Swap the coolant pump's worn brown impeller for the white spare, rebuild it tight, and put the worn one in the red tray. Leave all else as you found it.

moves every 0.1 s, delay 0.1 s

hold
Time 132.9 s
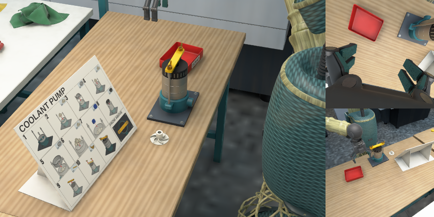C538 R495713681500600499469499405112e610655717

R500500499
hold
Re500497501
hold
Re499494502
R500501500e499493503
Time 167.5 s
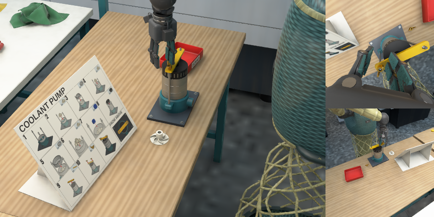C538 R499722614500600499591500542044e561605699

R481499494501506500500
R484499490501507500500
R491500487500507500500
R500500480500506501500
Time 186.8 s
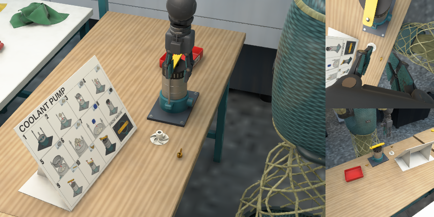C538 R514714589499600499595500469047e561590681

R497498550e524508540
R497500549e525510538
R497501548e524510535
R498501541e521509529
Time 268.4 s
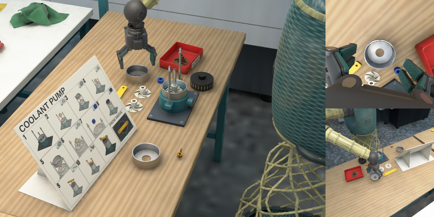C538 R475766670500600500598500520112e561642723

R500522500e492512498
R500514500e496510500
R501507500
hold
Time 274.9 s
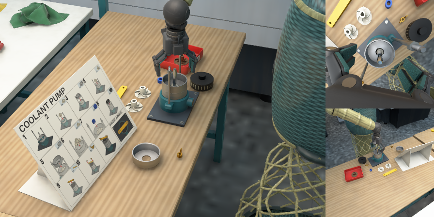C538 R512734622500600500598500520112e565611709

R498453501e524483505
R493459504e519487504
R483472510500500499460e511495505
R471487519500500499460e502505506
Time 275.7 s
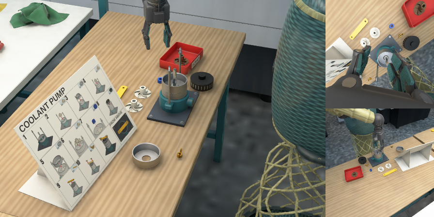C538 R492716636501600499598500522035e571612713

R469532521e481521500
R480543513501499501500e480522499
R490550506e479523499
R497552501e480523498
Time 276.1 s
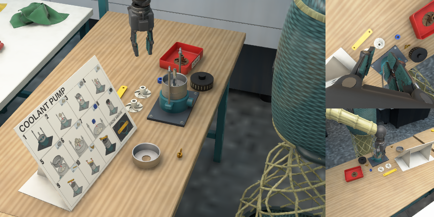C538 R482734642501600500597499523036e562621713

R500552500e481522497
R501552500e482523497
R501543499500499501500e484520497
R501531499e489515498
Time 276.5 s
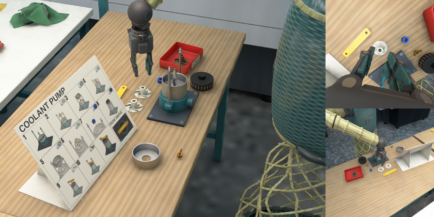C538 R482755642501600500597500523036e554631712

R501518499
R501508500500500500500
hold
hold
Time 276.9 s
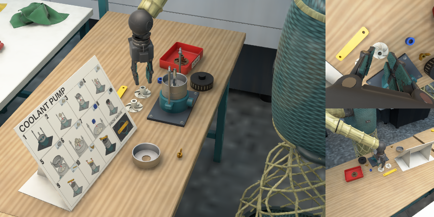C538 R482760642500600500597500524036e553633712

hold
R501506499500504500500
R501514499500507500500
R501522499500506500500
R500525499e491514498
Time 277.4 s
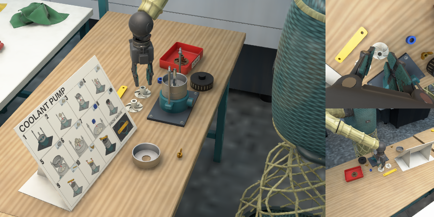C538 R482764642500600500598500517036e550635710

R500519500e493512499
R500510501e497506500
Re499502500
R501501499
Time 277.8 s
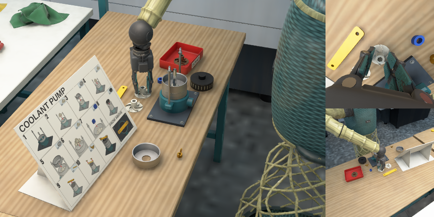C538 R482771642500600500599500516036e548639710

R500500499500500500464
hold
hold
R500499500
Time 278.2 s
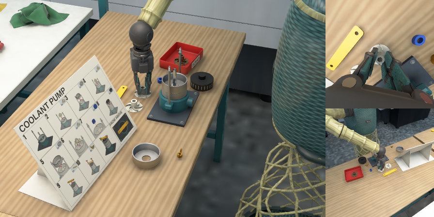C538 R482771642500600500599500516020e548639710

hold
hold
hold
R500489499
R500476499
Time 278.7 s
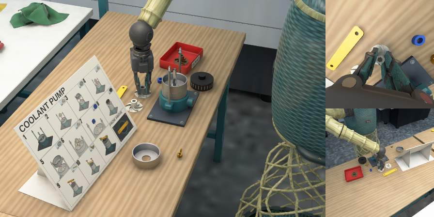C538 R482770642500600500599500516020e549638710

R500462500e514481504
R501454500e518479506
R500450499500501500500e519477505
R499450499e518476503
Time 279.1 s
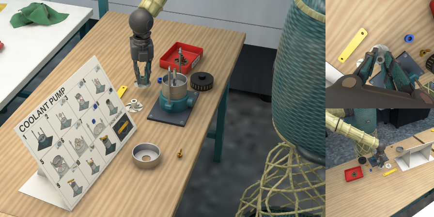C538 R482753642500600500599500516020e556628712

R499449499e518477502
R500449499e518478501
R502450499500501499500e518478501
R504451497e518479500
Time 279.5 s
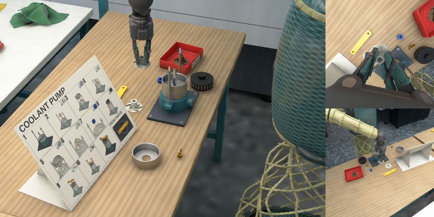C538 R482731642500600500599500515020e564618713

R512455491e518479499
R522461484e519479499
R532473478500501500500e516481497
R538486473e514483497
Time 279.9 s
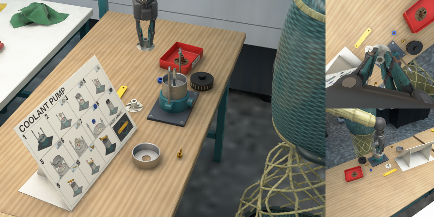C538 R489713637500600500599500514020e573609713

R541495472e510486496
R540500472500501499500e507488495
R534505476e502492494
R526512482e497497495
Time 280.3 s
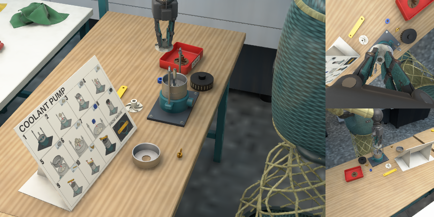C538 R507711626499600500599500513020e576603710

R514525490e490504496
R505535496e484510497
R501532499e485511498
R501523500e489508499
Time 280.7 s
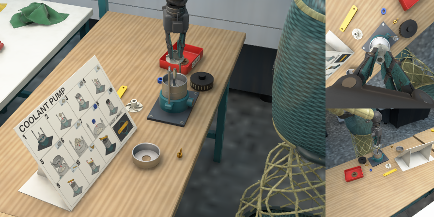C538 R512722622501600500599499513020e570606709

R501511500e494504500
hold
hold
hold
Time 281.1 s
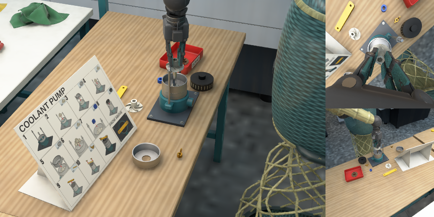C538 R512727622500600500599500513020e569607709

R500503499500499500500
R500506499500498500500
R499509500500498500500
R500511500
R500515500
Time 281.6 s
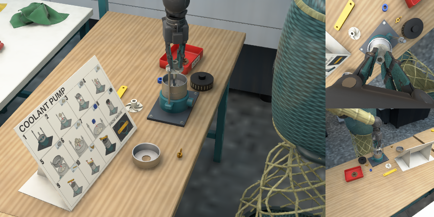C538 R512730622501600500599500515020e567609708

R500521501e490509498
R500525501e487512497
R500528500e484512496
R500524500e486510495
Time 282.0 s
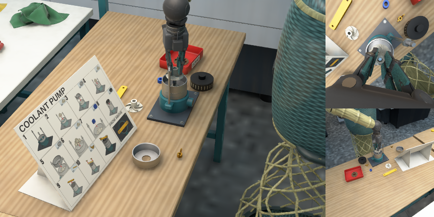C538 R512739622500600499599500515020e561614707

R500517500e491507497
R500511500500500501500e495505499
R500508500
hold
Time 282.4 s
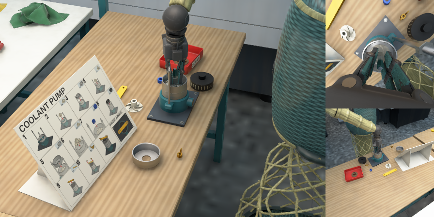C538 R512746622500600500599500515020e558616706

hold
R500501500500500500511
hold
hold
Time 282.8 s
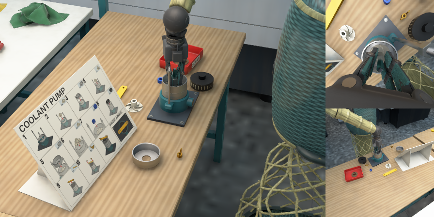C538 R512747622500600500599500515029e558616706

hold
R500497499
R500488499
R500477500
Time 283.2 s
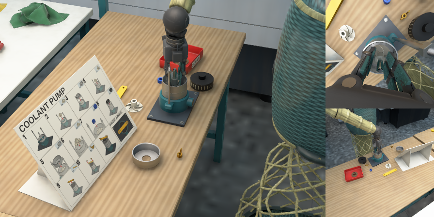C538 R512746622500600500599500515031e559615706

R500463500e520485506
R500454499e524483507
R500451499e524482505
R499453497e521482502
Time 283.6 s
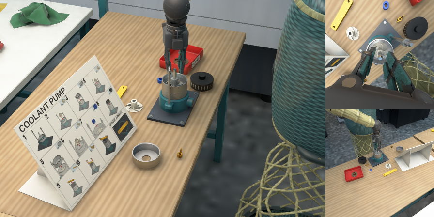C538 R512729622499600500599501515031e569608709

R496464488e509485494
R492478477500500499540e492489483
R487490464500499499540e477492472
R484497455500499500540e468494464
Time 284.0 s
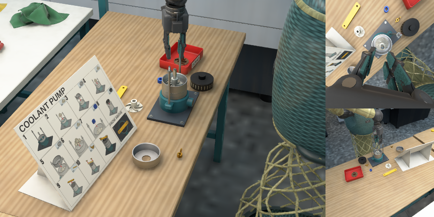C538 R510715615500600500599500515036e567602702

R484501451500499500540e465496461
R484501451500499500540e466497460
R484503451500499500526e467500459
R484508452e468503459
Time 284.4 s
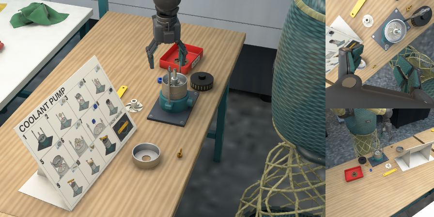C538 R503716595501600500599499517106e552601684

R485515454e469507460
R486523457499499501500e469512461
R487530461e469516462
R488536465499499501500e470519464
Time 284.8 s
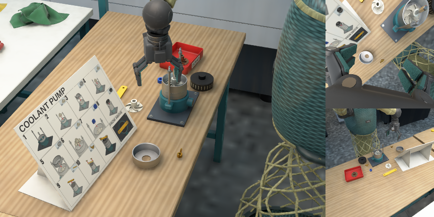C538 R496723575501600500598499518112e538605667

R489540468e472522465
R490542471500499501500e474523466
R491542472500499501500e475525466
R490541472e477526468
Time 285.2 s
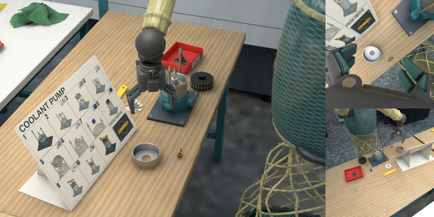C538 R492740561501600501598499519112e527615651

R492542474499499501500e479527469
R493541479e482526473
R496533488e487521481
R498524495e492515490
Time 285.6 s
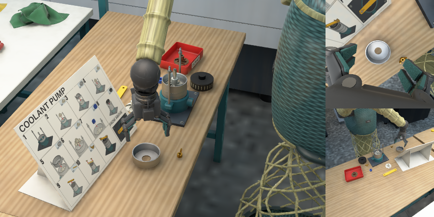C538 R489758551501600500598499520112e519627640

R499512500e497507496
hold
hold
hold
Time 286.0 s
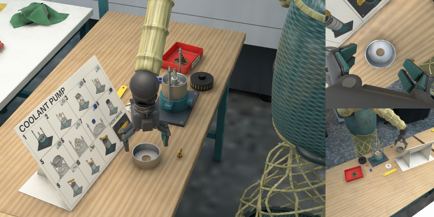C538 R488762550500600500598500520112e518628639

hold
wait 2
R500500501
hold
hold
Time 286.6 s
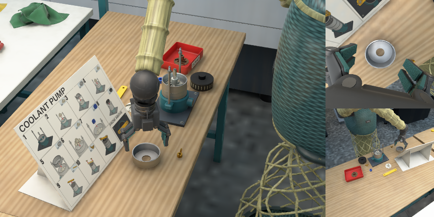C538 R488762551500600500598500520112e518628639

hold
R501510499
R501520500
R501524500
R500521500e494514494
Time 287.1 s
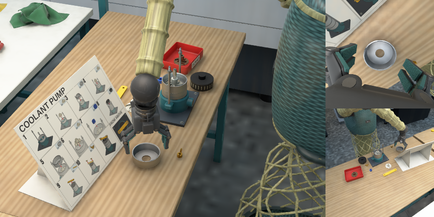C538 R488768550500600500598500520112e516632637

R500515500e495511497
R500508500
R500503500500499500500
hold
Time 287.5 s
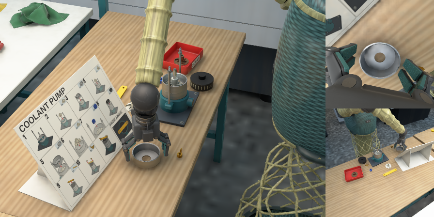C538 R488774550500600500598500520112e515635636

hold
R501499500500500500460
R501500500500500500460
R500500500500500500460
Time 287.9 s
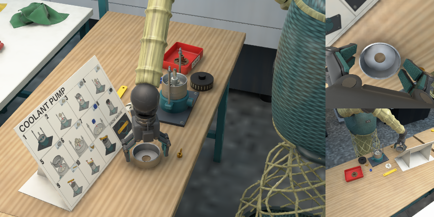C538 R489774550500600500598500521105e515635636

R500500500500500500460
R500500500500500500490
R500500500500500500490
R500500500500500500490
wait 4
R500488499
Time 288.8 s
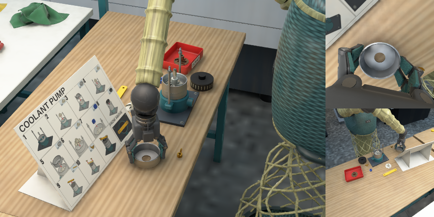C538 R489774550500600500598500521089e515635636

R500473500
R502459505e512476515
R504451510e516472523
R506450518e519470528
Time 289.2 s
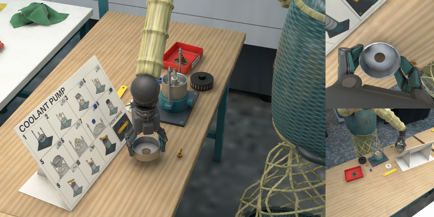C538 R489761552500600500598500521089e520625642

R507451524e521470533
R509453528e523472535
R510454529e525474535
R510455529501501499500e527476535
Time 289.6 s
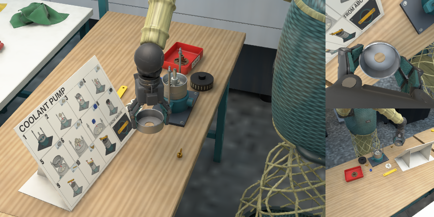C538 R492740562499600500598501521089e530612657

R510455529e528478535
R511458533
R512463537
R514471543e533488543
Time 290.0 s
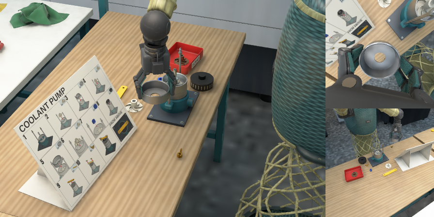C538 R497721576500600500598500520089e544602672

R516479547e533494546
R516488551e534498546
R517495551500500499500e534501544
R518499552e535504543
